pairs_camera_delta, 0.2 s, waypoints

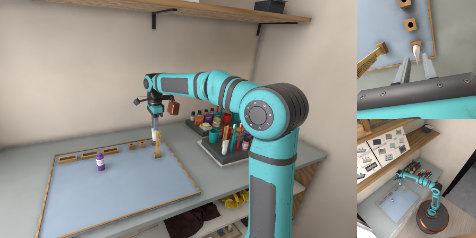R -121 37 953, -6 90 42, -40 -41 82, 27. Camera 557, 5 -91 -42

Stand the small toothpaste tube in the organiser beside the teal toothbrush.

position x=-1 y=+25 z=+11
